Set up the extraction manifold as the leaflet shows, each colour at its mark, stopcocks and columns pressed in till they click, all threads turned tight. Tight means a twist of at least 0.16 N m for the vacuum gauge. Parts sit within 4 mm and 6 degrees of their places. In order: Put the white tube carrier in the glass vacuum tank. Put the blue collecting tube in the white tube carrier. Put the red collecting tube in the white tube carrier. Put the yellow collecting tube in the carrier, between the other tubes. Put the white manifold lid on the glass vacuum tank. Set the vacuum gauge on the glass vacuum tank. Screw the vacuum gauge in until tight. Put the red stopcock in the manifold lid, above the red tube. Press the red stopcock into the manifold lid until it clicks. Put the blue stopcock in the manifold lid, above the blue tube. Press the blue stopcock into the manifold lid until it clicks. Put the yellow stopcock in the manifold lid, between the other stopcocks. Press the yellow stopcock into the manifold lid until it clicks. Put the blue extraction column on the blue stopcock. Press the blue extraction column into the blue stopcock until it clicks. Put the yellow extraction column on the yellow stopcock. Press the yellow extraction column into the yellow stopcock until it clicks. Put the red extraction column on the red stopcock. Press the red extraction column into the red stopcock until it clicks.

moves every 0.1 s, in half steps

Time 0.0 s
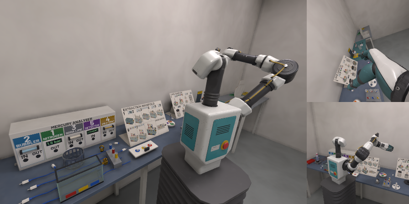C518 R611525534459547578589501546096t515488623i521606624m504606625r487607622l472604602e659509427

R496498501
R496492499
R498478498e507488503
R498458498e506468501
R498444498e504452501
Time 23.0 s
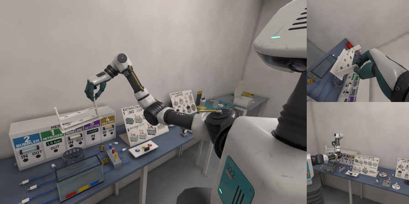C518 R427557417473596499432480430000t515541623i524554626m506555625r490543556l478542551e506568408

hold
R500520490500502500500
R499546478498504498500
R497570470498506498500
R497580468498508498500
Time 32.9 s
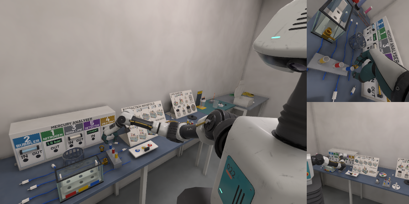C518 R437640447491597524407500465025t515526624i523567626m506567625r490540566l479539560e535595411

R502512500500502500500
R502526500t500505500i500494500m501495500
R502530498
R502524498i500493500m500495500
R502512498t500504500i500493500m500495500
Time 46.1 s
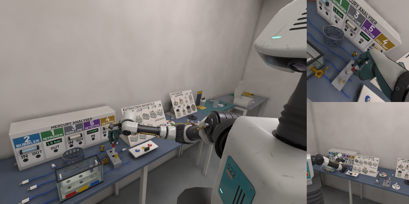C518 R445635437494600493423500564008t515535624i524557625m506559625r490542556l478542551e546598412

hold
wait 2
R493470495502504502500
R484444490503508504500
R466442477503520506500
R451456461501530508500
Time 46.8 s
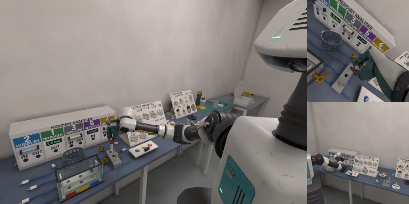C518 R441627436491600495428497569008t515535624i524557625m506559625r490542556l478542551e541600410

R449456445499536508500
R458446440499536504500
R470438428498538502500
R479438416498538500500
R477454408499536496500
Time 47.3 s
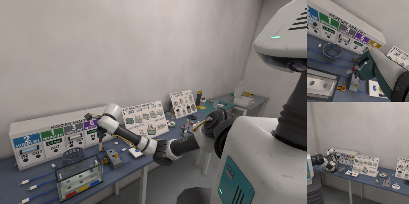C518 R431614419486599497454496589008t515535624i524557625m506559625r490542556l478542551e516611385

R470470403499534492500
R458490401498532490500
R446506405500528490500
R435516411500524490500
R430520420501522494500
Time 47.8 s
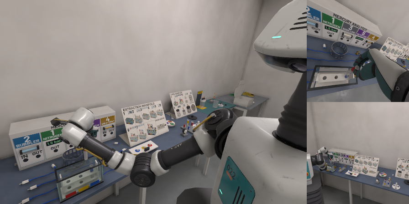C518 R419613395493600500480499598008t515535624i524557625m506559625r490542556l478542551e495605355

R429528426502520498500
R437538433502516500500
R456548450500512500500
R477556471
R494550489
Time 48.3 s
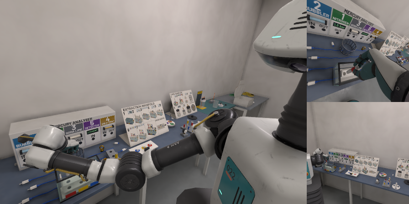C518 R404624381495600501493499600008t515535624i524557625m506559625r490542556l478542551e486595343

R501538496
R504520497
hold
hold
hold
hold
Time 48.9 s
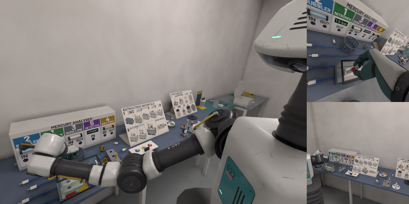C518 R404630381495600501493499600008t515535624i524557625m506559625r490542556l478542551e487596343

hold
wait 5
R504502497
R504510497502502502500
R502516498
R502516498
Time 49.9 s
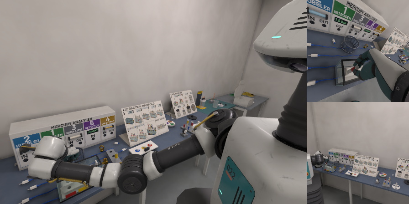C518 R404633381494600502494498600008t515535624i524557625m506559625r490542556l478542551e488597343

hold
R504500497
hold
hold
R502496498
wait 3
R502510498
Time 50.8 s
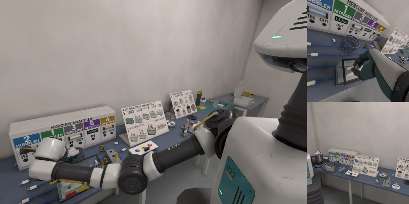C518 R404634381494600502494498600008t515535624i524557625m506559625r490542556l478542551e488597343

R502524498
R504536497
R502538498t500510497i498494498m500494497r500501500
R502534498
R502524500
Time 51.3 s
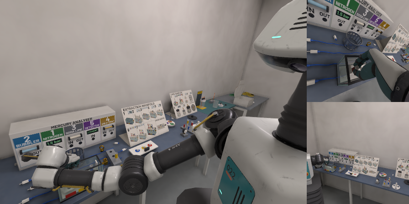C518 R404643380494600502494498600008t515535624i523557625m506558625r490543556l478542551e489598343

R504512499
R504502497
hold
hold
hold
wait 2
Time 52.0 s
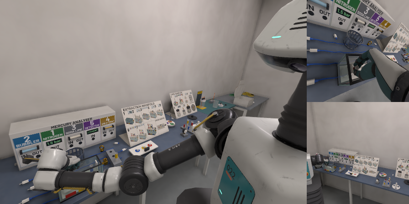C518 R404645381494600502494498600008t515535624i523557625m506558625r490543556l478542551e489598343

Rt500505498i500497499m500497499
Rt500499500i500499500m500499500
R502494498t500498500i500502500m500502500
Rt500497500i500505500m500504500
Rm500504500
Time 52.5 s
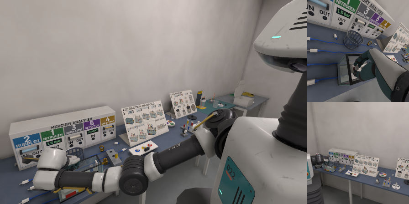C518 R404644380494600502494498600014t514531624i524560625m506561625r490543556l478542551e489598343

Ri500504500r500500501l500500501
R504496499502500500500r500499502l500498504
Rt501500500i500502500r500498506l500499503
Rr500499504l501498505
R502496498l500500503
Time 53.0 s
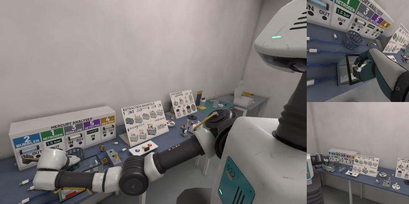C518 R404644381494600503494497600018t515530624i524563625m506563625r490541561l478540556e489598343

Rr500500502l500500503
Rl500500502
Rr500500502
R502492498r500500502l501500501
R502468498r500500502l501500501
R504442501500498500500t500496500i500503500m500504500
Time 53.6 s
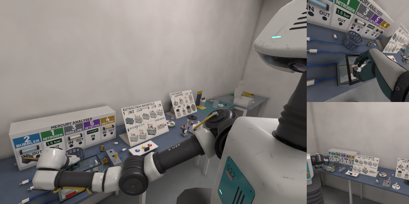C518 R404643381495600503494497600018t515530624i524563625m506563625r490541565l479540559e489598343

R515426518498492498500r500499501l500499501
R531428540495484497500r500499501
R548440559495476497500i500501500
R560452569495470497500
R568460570497468496500
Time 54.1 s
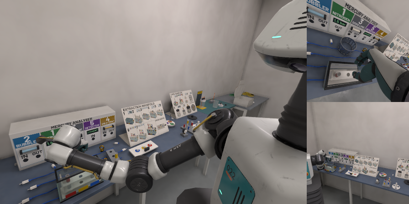C518 R413627392497600498477501597025t515527624i524566625m506567625r490540566l478539560e495605352

R567460566497468496500
R569460562499468494500
R566460558499470496500
R553468542499476496500
R539476528500482498500
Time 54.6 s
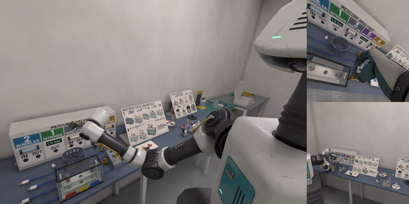C518 R430618408501600497451503587025t515527624i524567625m506567625r490540566l478539560e509612374

R520486511
R508494501500498498500
hold
R500496498500500500500
hold
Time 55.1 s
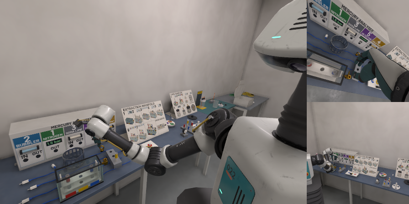C518 R432617409502600496449504586025t515527624i524567625m506567625r490540566l478539560e509611375

hold
hold
hold
R501496496 B498497502
B494491506
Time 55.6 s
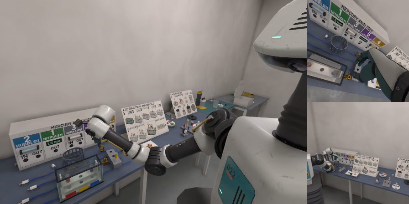C518 R432617409502600497449504586025t515527624i524567625m506567625r490540566l478539560e510611375

B489484511
B485478514
B481473517
B479469520
B477465523
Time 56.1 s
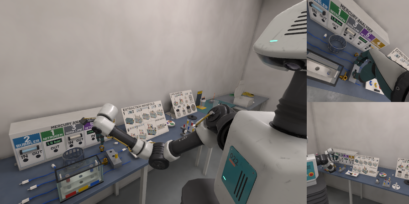C518 R434617415502600497444504583025t515527624i524567625m506567625r490540566l478539560e514612385

B476465523
B476465523
B477466523
B478467522
B481472518
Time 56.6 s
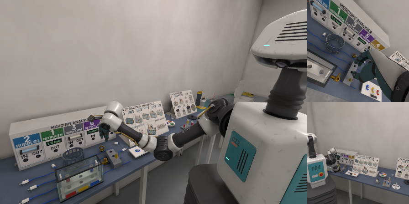C518 R437617422502600497437504578025t515527624i524567625m506567625r490540566l478539560e519611399

B484476515
B487482512
B491488508
B496494504
hold
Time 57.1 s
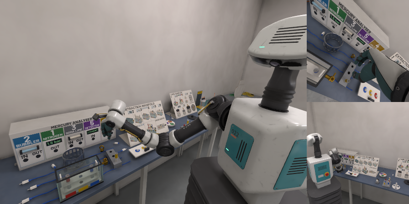C518 R439617426502600497434504575025t515527624i524567625m506567625r490540566l478539560e521612406

hold
hold
hold
hold
hold
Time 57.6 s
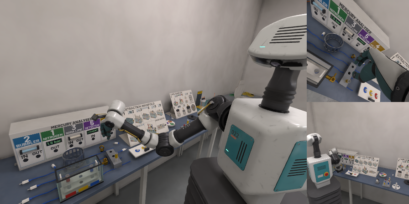C518 R438617426502600497434504575025t515527624i524567625m506567625r490540566l478539560e521611406

hold
hold
R516514499504488499500
R529532502506474499500
R539542504508468499500
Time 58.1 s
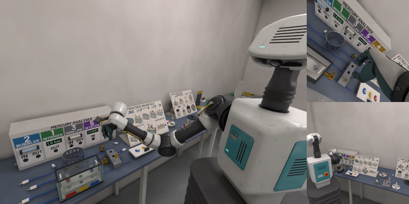C518 R441621426503600499428503569025t515527624i524567625m506567625r490540566l478539560e526614409

R539538502508466499500
R538540500508466499500
R536540498508468499500
R534544497506472497500
R526544496504480497500
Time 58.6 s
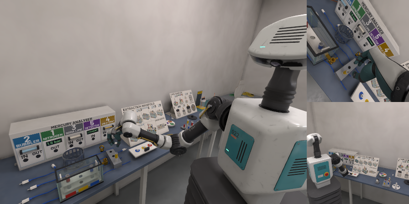C518 R450632427504600507411500546025t515527624i524567625m506567625r490540566l478539560e542619419

R516540497502490500500
R506532499
R502518498
hold
hold
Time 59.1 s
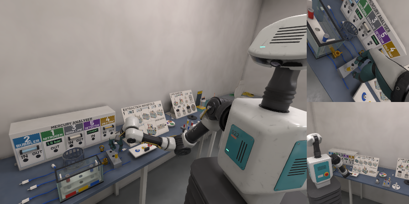C518 R452639427504600508409500542025t515527624i524567625m506567625r490540566l478539560e547621420

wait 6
R500496498
hold
hold
hold
R499516496500498500500
R497532496t500505500i500495500m500495500
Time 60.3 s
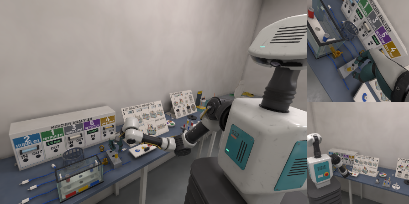C518 R452642427504600508409500541025t515527624i524566625m506567625r490540566l478539560e547621420

R499536496
R501526496i500495500m500495500
R502514498t500504500i500495500m500495500
Ri500495500m500495500
Rt500504500i500494500m500495500
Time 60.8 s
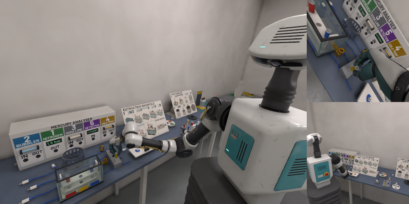C518 R451647427504600508409500541011t515533624i524558626m506558626r490540566l478539560e549623418

Rt500499500i500499500m500494500
Rt500504499i499498499m500498499
Rt501509497i499497498m500498498r500500498l501501498
Rt501510497r500500497
Ri499496499m500497498r500500497l501500497
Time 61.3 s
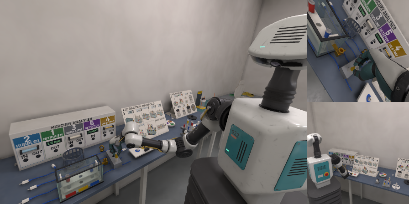C518 R451647427504600508409500541009t515534624i524558625m506558625r490540564l479540558e549623418

Rm500496498r500500497l500500497
R502490498i499495499r500500497
R502478498t500508498r500500497l500500498
R500458498m500495498r500500497l501501498
R500438498t500509498i499495498l501501498
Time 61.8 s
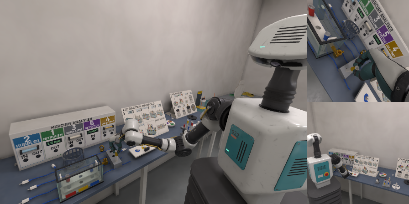C518 R451641427503600508409500541009t515534624i524557626m506557625r490540559l479540554e548622419

R500440498r500501498l500501498
R502466498r500501498l500500498
Rt501510497l500501498
Rr499501499l500501499
hold
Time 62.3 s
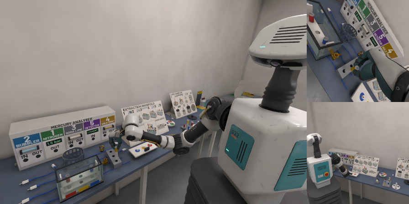C518 R451635427504600508409500541008t515534624i524557625m507557625r490541557l479541551e545620421

hold
Rt501511497i499494498r500502499
Rl500500499
hold
Rm499494497
hold
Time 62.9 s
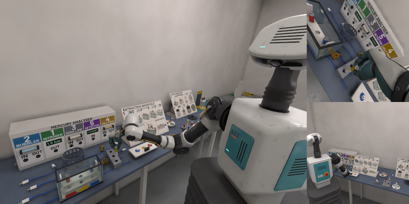C518 R451636427504600508409500541008t515534624i524557625m506557625r490543556l478542551e545620421

R499490496
R495466493500496498500
R488440486499492496500
R471426470499480492500
R458428452496470488500
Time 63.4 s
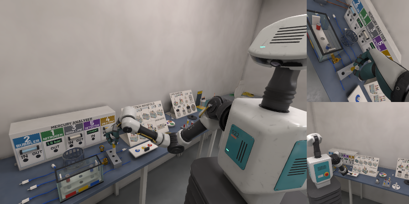C518 R447624423507599507405504532008t515534624i524557625m506557625r490543556l478542551e537617419

R450432441496466486500
R449434433496464488500
R448446425499464492500
R442460418499464496500
R438484419499464504500
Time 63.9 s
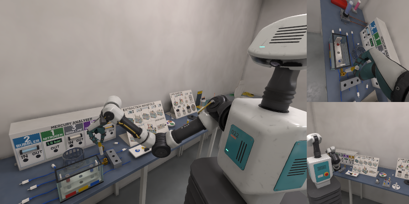C518 R433611404512599509401512500008t515534624i524557625m506557625r490543556l478542551e515608400

R437506423496466511500
R432526432494470515500
R432540442497474517500
R449554462498482514500
R470562476500490510500t500511496m500495498
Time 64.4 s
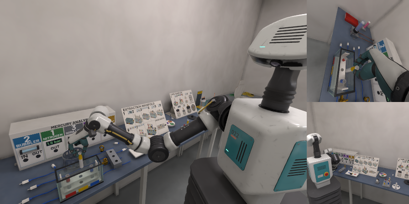C518 R416621390500600507403502477008t515534624i524557625m506557625r490543556l478542551e511605389

R491554491
R500540498
R504520499
hold
hold
hold
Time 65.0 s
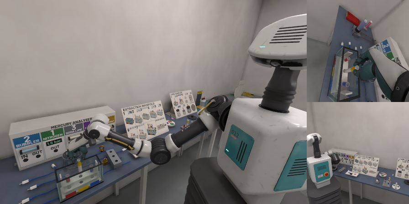C518 R415629389498600508403500476008t515535624i524557625m506557625r490543556l478542551e513608388

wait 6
R504496499
hold
hold
hold
R502506498
R501514496498500500500
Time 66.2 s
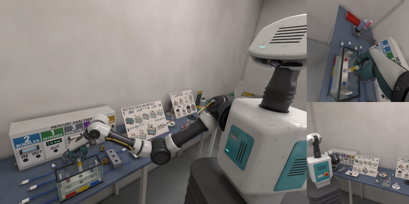C518 R415629390498600508403500476008t515535624i524557625m506557625r490543556l478542551e514608388

R503520495
R504518497
R504510497
R502502498
hold
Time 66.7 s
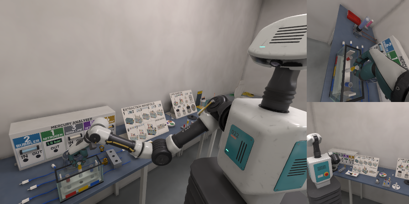C518 R415634389498600507403500476008t515535624i524557625m506557625r490543556l478542551e515610389

hold
hold
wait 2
R502510498
R502524498502500500500
R504536497
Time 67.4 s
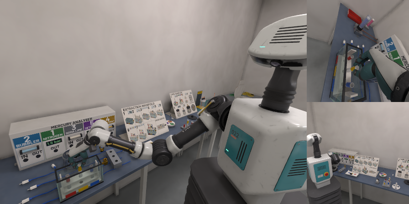C518 R415637389498600507403500476008t515535624i524557625m506557625r490543556l478542551e515610388

R504536497502500500500t502510497
R504534499
R502524500
R502514500
R504502497
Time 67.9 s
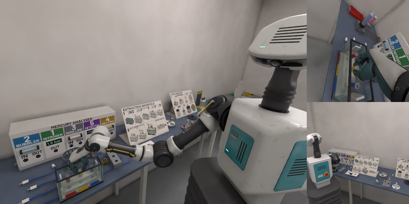C518 R415645389499600508403500476008t515534624i524557625m506557625r490543556l478542551e517611388

hold
hold
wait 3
Rt500505499i499497499m500497499
Rt500499500i500499500m500499500
R502494500t500498500i500502500m500502500
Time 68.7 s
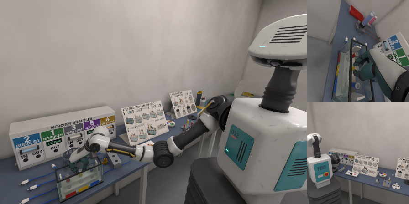C518 R415645389499600508403500476010t515532624i524557626m506557626r490543556l478542551e517612388

Rt500497500i500504500m500504500
hold
R502496498i500504500m500504500
Rr500500503l500499501
Rr500498506l501498505
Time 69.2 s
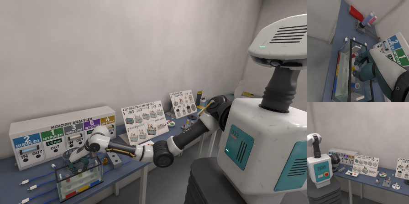C518 R415645389499600508403500476018t515530624i524563625m506563625r490543558l478541551e517611388

Rr500496505l500499504
Rr500498505l501499506
Rr500501503
Rr500501503l501499504
Rr500500502l500500502
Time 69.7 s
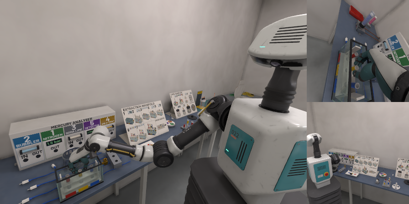C518 R415645389499600508403500476018t515530624i524563625m506563625r490541565l479539559e517611388

R504492497
R504466497r500499501
R504440501500498500500t500494500i500506500m500506500
R511428517500488498500t500482500i500518500m500518500
R521440533501474496500t500472500i500528500m500528500
